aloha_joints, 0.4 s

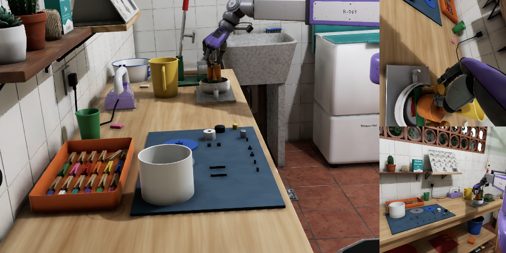R joints 73 90 198 33 -75 -97, 356 -666 144, 0 -29 -96, 97 24 -8, 24, tips 15 28 122, 24 67 123, 6 66 123, -9 30 74, -18 31 64. Torso joints 687. Base. Camera 1371 894 513, -47 -82 -32, -86 51 -6
[1.266, 1.574, 0.198, 0.575, -1.311, -1.690, 0.25, 0.015, 0.028, 0.122, 0.024, 0.067, 0.123, 0.006, 0.066, 0.123, -0.009, 0.030, 0.074, -0.018, 0.031, 0.064, 0.687, 0.000, 0.000, 0.000]

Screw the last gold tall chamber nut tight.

[1.275, 1.573, 0.209, 0.604, -1.375, -1.777, 0.05, 0.015, 0.032, 0.121, 0.024, 0.062, 0.123, 0.006, 0.060, 0.123, -0.009, 0.031, 0.078, -0.018, 0.032, 0.071, 0.687, 0.000, 0.000, 0.000]
